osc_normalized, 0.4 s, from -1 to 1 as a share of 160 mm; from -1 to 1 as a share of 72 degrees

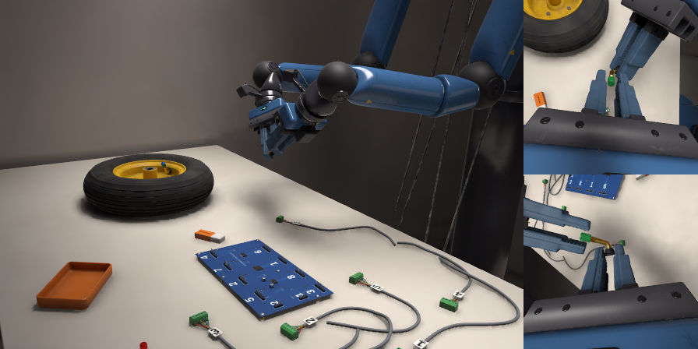R 551 -32 947, 21 68 -70, 62 -65 -44, 14. L 559 9 976, 22 -70 -68, -97 -19 -11, 17. Base. Camera 992 959 1222, -37 -88 -29, -92 38 2

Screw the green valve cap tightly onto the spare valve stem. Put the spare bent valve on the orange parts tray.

[0.000, 0.000, 0.000, 0.000, 0.000, 0.000, 1.00, -0.003, 0.007, 0.007, -0.142, 0.468, 0.448, 0.72, 0.000, 0.000, 0.000]
